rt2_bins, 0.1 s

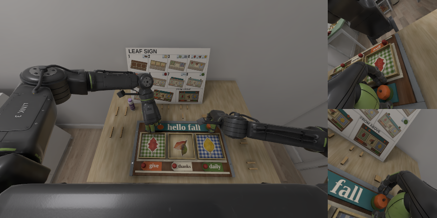R 372 -231 846, -1 0 -100, 99 -16 -1, 41, tips 15 19 124, 24 74 125, 6 75 125, -10 41 64, -21 39 59. L 375 71 847, 2 1 -100, 96 27 3, 41, tips 15 -19 124, 24 -74 125, 7 -75 126, -10 -40 64, -21 -39 59. Base. Head 0 56. Camera 95 -2 1404, 56 0 -83, 0 -100 0

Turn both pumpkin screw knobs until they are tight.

0 127 128 128 128 128 163 146 128 128 128 128 128 128 128 128 128 128 128 128 128 128 128 128 128 128 127 128 161 148 128 128 128 128 128 128 128 128 128 128 128 128 128 128 128 128 128 128 128 128
